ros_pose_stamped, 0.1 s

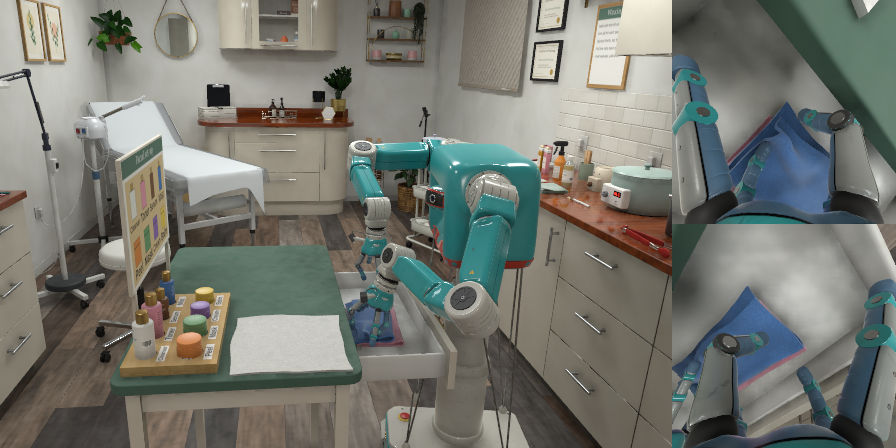R 308 54 815, -1 0 -100, -99 -17 1, 48, tips 0 -31 123, 96 0 108, 0 31 123, -92 0 112. L 339 289 761, 39 7 -92, 91 17 39, 46, tips 0 29 123, 96 0 109, 0 -30 123, -95 0 109. Base. Camera 364 1537 1426, 4 -96 -29, -100 -5 2
right_pose: {position: {x: 0.3076, y: 0.0538, z: 0.8153}, orientation: {x: 0.764, y: -0.645, z: -0.003, w: 0.001}}
right_gripper: {position: 0.0478}
right_thumb: {thumb_x: 0.0000, thumb_y: -0.0306, thumb_z: 0.1231}
right_index: {index_x: 0.0960, index_y: 0.0000, index_z: 0.1085}
right_middle: {middle_x: 0.0000, middle_y: 0.0306, middle_z: 0.1232}
right_ring: {ring_x: -0.0920, ring_y: 0.0000, ring_z: 0.1122}
left_pose: {position: {x: 0.3395, y: 0.2891, z: 0.7610}, orientation: {x: 0.628, y: 0.752, z: 0.152, w: 0.130}}
left_gripper: {position: 0.0457}
left_thumb: {thumb_x: 0.0000, thumb_y: 0.0295, thumb_z: 0.1230}
left_index: {index_x: 0.0963, index_y: 0.0000, index_z: 0.1085}
left_middle: {middle_x: 0.0000, middle_y: -0.0296, middle_z: 0.1231}
left_ring: {ring_x: -0.0955, ring_y: 0.0000, ring_z: 0.1093}
base: {forward: 0.0000, left: 0.0000, turn_left: 0.000}

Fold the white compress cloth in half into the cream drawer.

right_gripper: {position: 0.0483}
right_thumb: {thumb_x: 0.0000, thumb_y: -0.0310, thumb_z: 0.1228}
right_index: {index_x: 0.0966, index_y: 0.0000, index_z: 0.1076}
right_middle: {middle_x: 0.0000, middle_y: 0.0310, middle_z: 0.1233}
right_ring: {ring_x: -0.0959, ring_y: 0.0000, ring_z: 0.1083}
left_pose: {position: {x: 0.3445, y: 0.2896, z: 0.7615}, orientation: {x: 0.626, y: 0.751, z: 0.160, w: 0.137}}
left_thumb: {thumb_x: 0.0000, thumb_y: 0.0293, thumb_z: 0.1232}
left_index: {index_x: 0.0960, index_y: 0.0000, index_z: 0.1088}
left_middle: {middle_x: 0.0000, middle_y: -0.0290, middle_z: 0.1231}
left_ring: {ring_x: -0.0965, ring_y: 0.0000, ring_z: 0.1087}
